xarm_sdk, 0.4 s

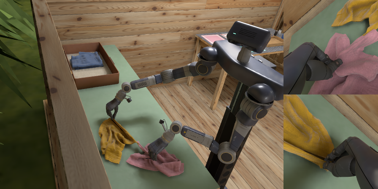R 607 -411 32, -2 6 -100, 99 13 -1, 0, tips 21 41 125, 23 54 127, 5 41 122, -13 47 122, -27 49 109. L 483 2 45, 2 -3 -100, -99 -11 -1, 0, tips 42 -54 117, 21 -52 126, 5 -36 118, -13 -47 121, -28 -49 109. Base. Camera 991 843 1165, -35 -74 -58, -93 37 9
right.set_servo_cartesian([606.5, -411.3, 31.5, -179.2, -3.8, 97.4])
right.set_gripper_position(0)
right.move_thumb(21.0, 41.3, 124.7)
right.move_index(23.2, 54.2, 126.8)
right.move_middle(4.6, 41.0, 122.4)
right.move_ring(-12.8, 46.9, 122.1)
right.move_little(-27.2, 48.8, 109.5)
left.set_servo_cartesian([482.8, 1.8, 44.5, -179.2, -1.9, -83.7])
left.set_gripper_position(0)
left.move_thumb(42.2, -53.6, 116.9)
left.move_index(21.4, -51.8, 126.1)
left.move_middle(5.0, -36.2, 118.5)
left.move_ring(-12.9, -46.8, 121.2)
left.move_little(-27.9, -48.8, 108.7)
base.move(0.0, 0.0, 0.0)

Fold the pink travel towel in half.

right.set_servo_cartesian([607.9, -431.1, 33.8, -179.5, -2.0, 96.4])
right.move_thumb(22.3, 86.4, 95.2)
right.move_index(17.6, 23.2, 110.6)
right.move_middle(5.6, 34.0, 117.5)
right.move_ring(-12.7, 47.6, 122.0)
right.move_little(-27.0, 49.6, 109.4)
left.set_servo_cartesian([480.6, 25.7, 42.3, -179.6, -1.2, -81.5])
left.move_thumb(23.6, -80.9, 98.7)
left.move_index(17.3, -22.8, 110.4)
left.move_middle(5.0, -36.1, 118.4)
left.move_ring(-12.8, -47.5, 121.6)
left.move_little(-27.8, -49.2, 109.2)
base.move(0.0, 0.1, 0.0)
